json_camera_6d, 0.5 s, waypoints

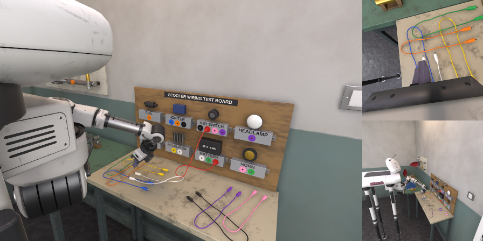R -219 210 877, -53 69 49, 46 -25 85, 0. Base. Camera 563, 3 -95 -30
{"arm": {"position": [-0.219, 0.210, 0.877], "rotation": [-0.712, -0.678, 0.181, 0.456, -0.252, 0.854], "gripper": 0.000}, "base": [0.000, 0.000, 0.000]}

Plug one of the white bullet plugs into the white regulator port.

{"arm": {"position": [-0.231, 0.253, 0.896], "rotation": [-0.733, -0.666, 0.139, 0.401, -0.258, 0.879], "gripper": 0.000}, "base": [0.000, 0.000, 0.000]}
